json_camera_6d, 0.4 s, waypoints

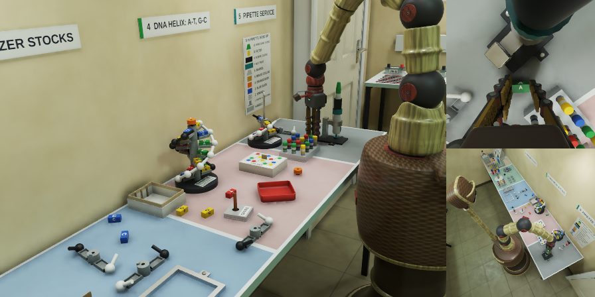R 387 -65 1697, 6 93 35, 26 33 -91, 35. Base. Camera 603, -5 -93 -35
{"arm": {"position": [0.387, -0.065, 1.697], "rotation": [0.964, -0.146, 0.224, 0.261, 0.329, -0.908], "gripper": 0.035}, "base": [0.000, 0.000, 0.000]}

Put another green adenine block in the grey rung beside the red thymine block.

{"arm": {"position": [0.373, -0.116, 1.721], "rotation": [0.708, -0.288, 0.644, 0.704, 0.219, -0.676], "gripper": 0.029}, "base": [0.000, 0.000, 0.000]}
